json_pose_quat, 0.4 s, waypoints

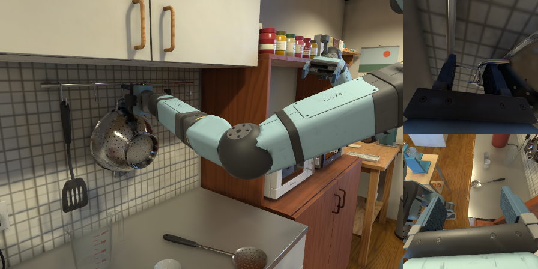R 444 -88 546, -8 90 -42, 98 16 15, 94. L 894 423 474, 99 -1 11, 11 0 -99, 48. Camera 81 954 541, 65 -73 -21, -75 -67 1
{"right": {"position": [0.444, -0.088, 0.546], "rotation": [0.364, -0.515, -0.669, -0.394], "gripper": 0.094}, "left": {"position": [0.894, 0.423, 0.474], "rotation": [0.525, -0.470, 0.475, -0.527], "gripper": 0.048}}

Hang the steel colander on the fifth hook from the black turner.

{"right": {"position": [0.443, -0.088, 0.547]}, "left": {"position": [0.894, 0.405, 0.474], "rotation": [0.524, -0.472, 0.479, -0.523]}}
